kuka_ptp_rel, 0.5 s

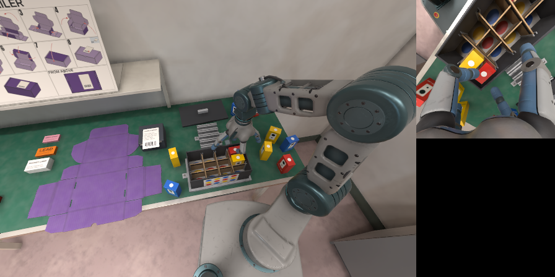R joints 39 -81 5 127 0 48 25, 410 94 128, 0 0 -100, 96 29 0, 42, tips 0 -31 157, 100 0 155, 0 29 157, -99 0 155. Torso joints 582. Base. Head 6 56. Camera 10 171 742, 56 6 -83, 11 -99 0

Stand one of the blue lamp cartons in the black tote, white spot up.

PTP_REL {A1 -2.68, A2 15.58, A3 18.18, A4 -25.77, A5 -0.42, A6 7.83, A7 16.10}
GRIP(56.7)
SET_thumb({thumb_x 0.0, thumb_y 1.6, thumb_z -0.1})
SET_index({index_x 13.4, index_y 0.0, index_z -10.9})
SET_ring({ring_x -14.7, ring_y 0.0, ring_z -11.0})
